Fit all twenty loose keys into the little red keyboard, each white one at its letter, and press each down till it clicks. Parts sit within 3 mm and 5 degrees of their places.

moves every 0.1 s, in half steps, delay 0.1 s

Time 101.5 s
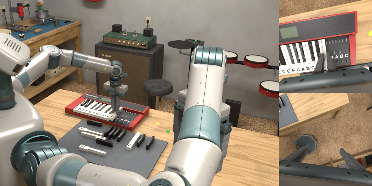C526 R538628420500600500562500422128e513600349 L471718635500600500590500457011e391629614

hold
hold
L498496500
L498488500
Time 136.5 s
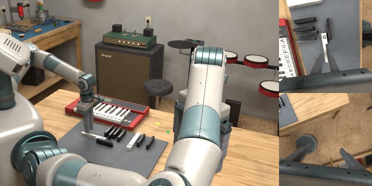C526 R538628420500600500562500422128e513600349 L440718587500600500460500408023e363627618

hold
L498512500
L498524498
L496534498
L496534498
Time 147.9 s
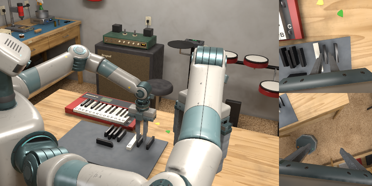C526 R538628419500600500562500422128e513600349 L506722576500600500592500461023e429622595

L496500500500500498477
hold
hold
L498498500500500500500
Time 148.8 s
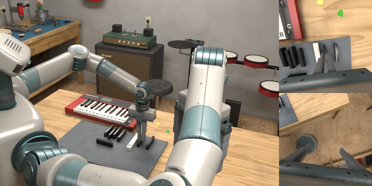C526 R538628419500600500562500422128e513600349 L506722575500600500592500461011e429623595

L496436504
L489418513
L476424524
L457444552
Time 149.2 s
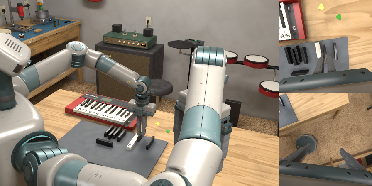C526 R538628419500600500562500422128e513600349 L505713576500600500592500461011e427618595

L438460579500502500500
L424476601
L413488614e411496552
L408496620500502502500e407502549
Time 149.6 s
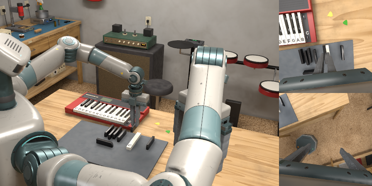C526 R538628420500600500562500422128e513600349 L496707588501600500592500461011e417614601

L406498622e405504545
L406498622e406510541
L406498624500502500500e408512537
L404500623500502500500e408514533
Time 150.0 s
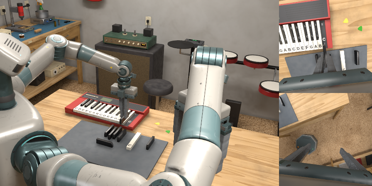C526 R538628419500600500562500422128e513600349 L482707607500600500592500460011e401615609

L404500623e411516530
L404500623500502500500e419516524
L406498624
L406498624
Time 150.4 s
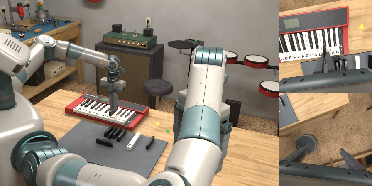C526 R538628420500600500562500422128e513600349 L466707626500600499591499459011e386617614

L406498622502502500500
L413502612
L422506599
L440512577
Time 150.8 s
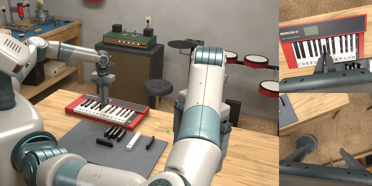C526 R538628420500600500562500422128e513601349 L452707645501600500591499458011e375620616

L457518554
L475518532
L487518515
hold
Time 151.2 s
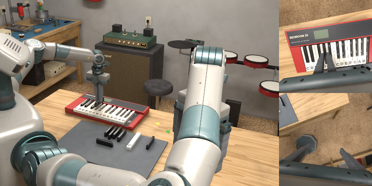C526 R538628420500600500562500422128e513600349 L445710654500600500591500458011e370623617

hold
hold
hold
L500506498
L500514498
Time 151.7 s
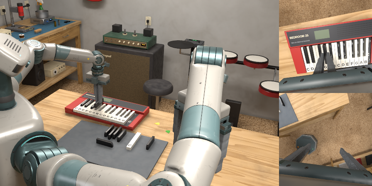C526 R538628420500600500562500422128e513600349 L445711654500600500591500458011e370624617

L500522498
L500524500e514504499
L498524500e512510501
L498526498e512512501
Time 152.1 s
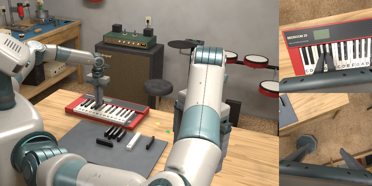C526 R538628420500600500562500422128e513600349 L445715654500600500591500458011e371625617

L498528498e510516501
L498530498e514516501
L498524500
L498526500
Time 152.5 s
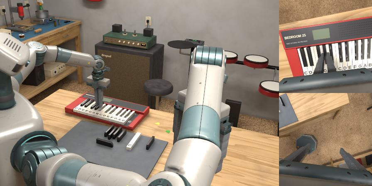C526 R538628419500600500562500422128e513600349 L445718654500600500591500458011e372626617

L498526500
L498522500
L498510500
L498496500
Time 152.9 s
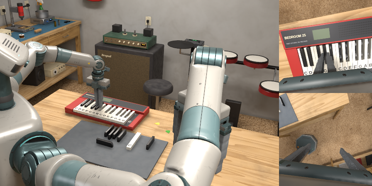C526 R538628419500600500563500422128e513600349 L445718654500600501591500458011e372626617

L498492500
hold
L498492498
hold
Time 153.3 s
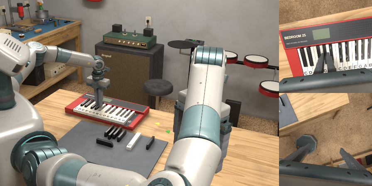C526 R538628420500600500562500422128e513600349 L445718654500600500591500458011e372626617

hold
hold
L498492498500500500510
L498492498500500500505
hold
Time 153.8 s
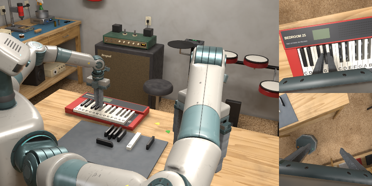C526 R538628420500600500562500422128e513600349 L445718654500600500591500458021e371626617

hold
L498486500
L498462500
L503450494500500500518
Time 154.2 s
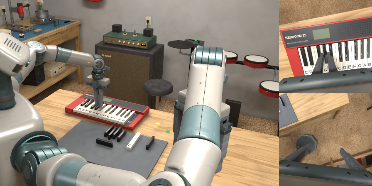C526 R538628420500600500562500422128e513600349 L445716654500600500591500458016e371625617

L508460481
L522478460
L540492434
L557496409498498500500
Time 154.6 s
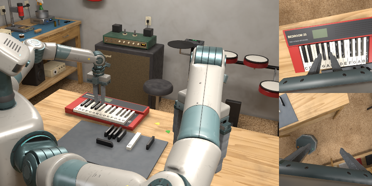C526 R538628420500600500562500422128e513600349 L447711651500600500591500458034e371622617

L567498392e549480491
L571498382e555482489
L574498378500498500500e566480486
L576498377
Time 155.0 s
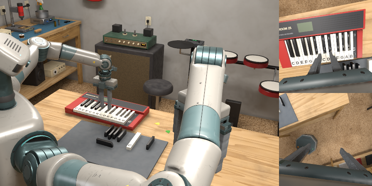C526 R538628420500600500562500422128e513600349 L458711635500600500591500459034e377620616

L576498377500498500500
L576498377498498500500
L574498376498498500500
L574498376e587488470
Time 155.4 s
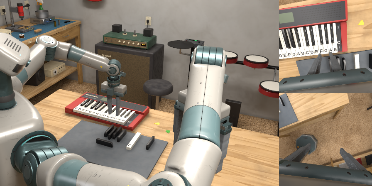C526 R538628420500600500562500422128e513600349 L471710616500600500592500460034e388617613

L574498374500496498500
L576498377
L576498377
L571502382498498500500
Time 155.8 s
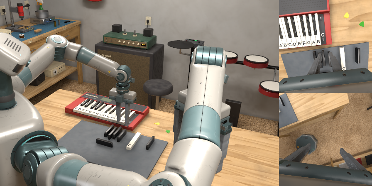C526 R538628419500600500562500422128e513600349 L484710596500600501592500462034e402615609

L564506394
L553516413
L538526433e562514466
L524534456
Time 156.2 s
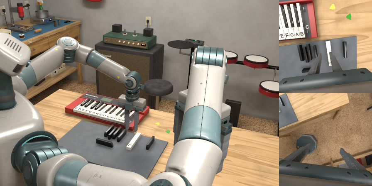C526 R538628419500600500562500422128e513600349 L495712580500600500593500462034e416615602

L512534477
L503526490
hold
hold
